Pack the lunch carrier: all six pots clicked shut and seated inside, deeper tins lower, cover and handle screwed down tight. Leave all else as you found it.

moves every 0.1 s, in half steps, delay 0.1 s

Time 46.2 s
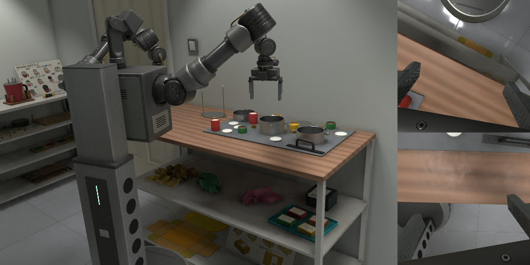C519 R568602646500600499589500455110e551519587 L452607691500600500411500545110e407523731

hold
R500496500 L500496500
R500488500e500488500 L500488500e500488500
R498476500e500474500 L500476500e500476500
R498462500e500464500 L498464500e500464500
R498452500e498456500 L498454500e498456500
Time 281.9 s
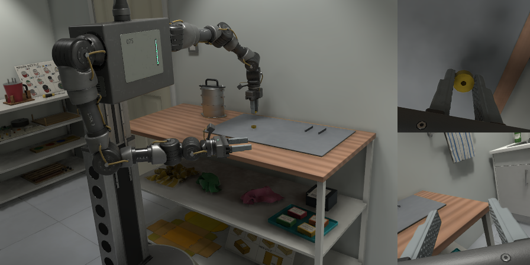C519 R542629589600500507507500400064e411627570 L572650770500600500564500577024e528539746

hold
hold
hold
hold
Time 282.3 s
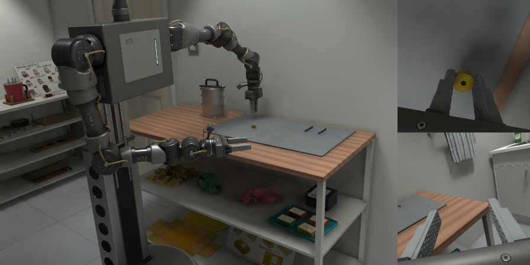C519 R542629589600500507507500400064e411627570 L572650770500600500564500577024e528539746

hold
L487486505500486500500
L477470514500468500500
L460448524500444500500e440476541
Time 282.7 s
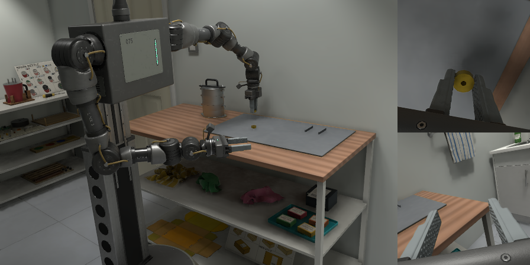C519 R542629589600500507507500400064e411627570 L570647771500600500555500583024e524538749

L447430533500426500500e427470547
L438416540500414500500e413472548
L434412540498408500500
L432410540498402502500
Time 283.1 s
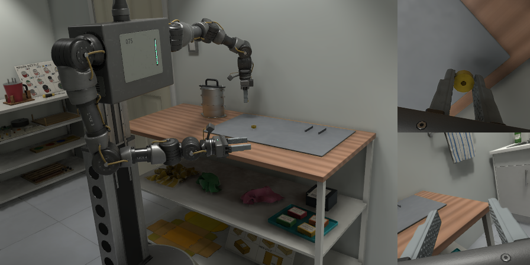C519 R542629589600500507507500400064e411627570 L558631779501600500500500600024e507533758

L430412540498402502500e423464525
L432414540500404502500e436446516
L432416542500404502500e441428509
L434420540500406500500e449430503
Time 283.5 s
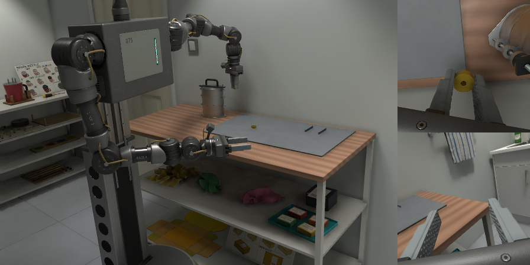C519 R542629589600500507507500400064e411627570 L544613788500600500435500576024e492522762

L440430537500414500500e454442500
L449448531500426500500e462466500
L460466524498440500500e472476499
L474486518498460500500e484484499
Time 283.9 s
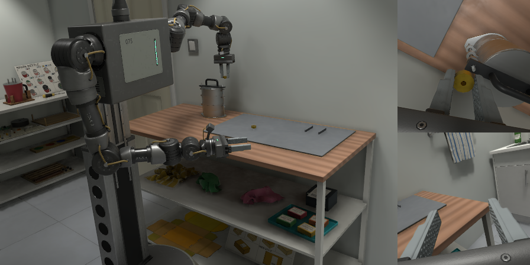C519 R542629589600500507507500400064e411627570 L533602794500600500405500532024e484513762

L485500509500478500500e494492499
L494504503502490500500
hold
L498500500
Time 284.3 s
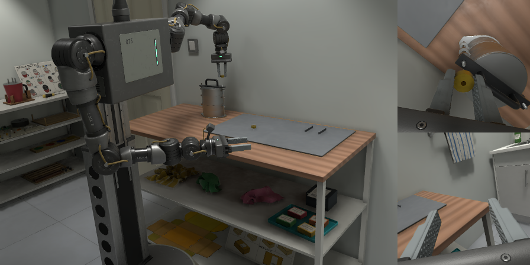C519 R542629589600500507507500400064e411627570 L531602796500600500402500522024e483512762

hold
hold
L500518498
L500536498
